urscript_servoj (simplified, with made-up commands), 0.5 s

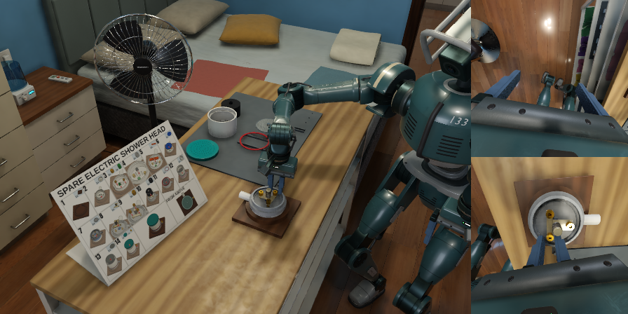R joints 77 44 -71 91 -100 100 9, 506 -240 894, 0 -1 -100, 57 -82 1, 20. L joints 135 52 -123 102 -64 90 -125, 436 276 1037, 0 0 -100, 22 -98 0, 110. Torso joints 326. Base. Camera 1212 490 1802, -48 -63 -61, -80 60 0
right: servoj([1.3359, 0.7731, -1.2308, 1.5913, -1.7449, 1.7486, 0.1624])
right: rq_move(208)
left: servoj([2.3606, 0.9137, -2.1441, 1.7888, -1.1155, 1.5623, -2.1826])
left: rq_move(0)
set_torso([0.326])
set_base([0.000, 0.000, 0.0000])

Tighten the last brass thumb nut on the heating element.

right: servoj([1.3220, 0.7741, -1.2368, 1.5897, -1.7558, 1.7316, 0.1585])
right: rq_move(238)
set_base([0.000, 0.000, -0.0001])
